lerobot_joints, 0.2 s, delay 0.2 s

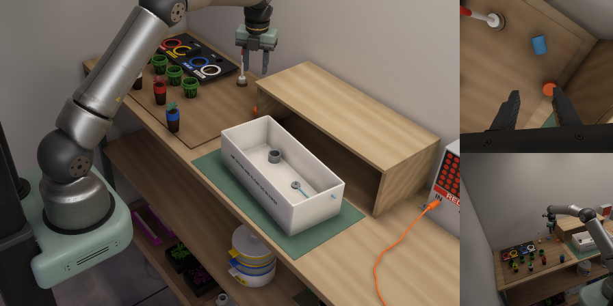R joints -8 44 8 67 -6 70 -21, 665 133 139, 0 0 -100, 59 -81 0, 44. Torso joints 513. Base. Camera -201 -912 921, 46 62 -63, 80 -59 0
{"j1.pos": -7.8, "j2.pos": 43.8, "j3.pos": 7.9, "j4.pos": 66.5, "j5.pos": -5.9, "j6.pos": 70.4, "j7.pos": -20.6, "grip.pos": 40, "t1.pos": 513.0, "forward.pos": 0.0, "left.pos": 0.0, "turn_left.pos": 0.0}

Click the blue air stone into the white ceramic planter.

{"j1.pos": -8.8, "j2.pos": 56.2, "j3.pos": 9.5, "j4.pos": 52.6, "j5.pos": -8.0, "j6.pos": 71.9, "j7.pos": -28.9, "grip.pos": 40, "t1.pos": 513.1, "forward.pos": 0.0, "left.pos": -0.2, "turn_left.pos": 0.0}
